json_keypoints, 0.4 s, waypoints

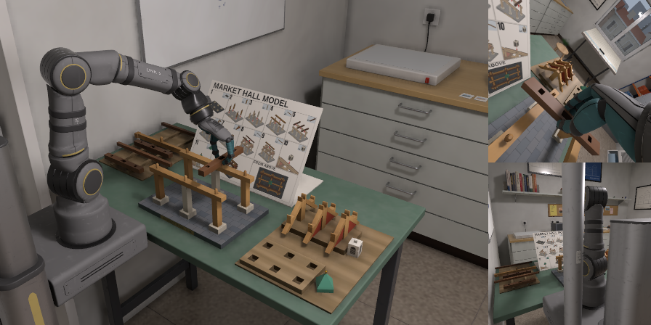R 384 -186 184, 0 1 -100, 6 -100 -1, 15, tips 13 25 105, 17 52 106, 3 53 105. Base. Camera -498 -949 803, 69 54 -48, 61 -79 0
{"arm": {"points": [384.3, -186.3, 303.5, 383.4, -168.0, 183.6, 385.6, -203.1, 183.4], "thumb": [13.1, 24.6, 104.6], "index": [17.2, 51.9, 105.6], "middle": [3.1, 52.7, 104.7]}, "base": [0.0, 0.0, 0.000]}

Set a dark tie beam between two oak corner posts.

{"arm": {"points": [365.1, -234.9, 294.7, 364.8, -224.9, 174.7, 364.7, -245.1, 174.7], "thumb": [15.2, 39.6, 100.4], "index": [16.8, 40.7, 101.8], "middle": [3.3, 48.8, 103.2]}, "base": [0.2, 0.0, 0.000]}
